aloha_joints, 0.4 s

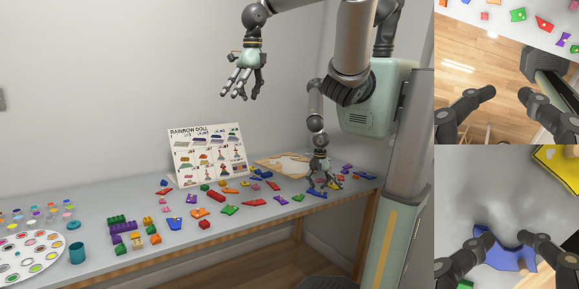R joints 83 7 -130 124 -59 -23 -7, 245 -65 29, -6 -3 -100, -87 -48 7, 24, tips 0 -22 144, 23 102 130, 0 19 146, -23 102 130. L joints 26 141 -6 127 -78 51 -152, 286 443 497, 0 0 -100, 0 -100 0, 24, tips 0 22 145, 23 -100 131, 0 -20 146, -23 -100 131. Torso joints 782. Base. Camera -300 1139 608, 69 -66 -30, -68 -73 3
[0.448, 2.460, -0.113, 2.218, -1.361, 0.894, -2.658, 0.19, 0.000, 0.022, 0.145, 0.023, -0.100, 0.131, 0.000, -0.020, 0.146, -0.023, -0.100, 0.131, 1.456, 0.115, -2.261, 2.158, -1.024, -0.401, -0.122, 0.19, 0.000, -0.022, 0.144, 0.023, 0.102, 0.130, 0.000, 0.019, 0.146, -0.023, 0.102, 0.130, 0.782, 0.000, 0.000, 0.000]

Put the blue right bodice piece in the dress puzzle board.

[0.448, 2.460, -0.113, 2.218, -1.361, 0.894, -2.658, 0.19, 0.000, 0.022, 0.145, 0.023, -0.103, 0.129, 0.000, -0.020, 0.147, -0.023, -0.103, 0.129, 1.485, 0.121, -2.239, 2.193, -1.045, -0.381, -0.095, 0.19, 0.000, -0.023, 0.144, 0.023, 0.103, 0.129, 0.000, 0.020, 0.146, -0.023, 0.103, 0.129, 0.782, 0.000, 0.000, 0.000]
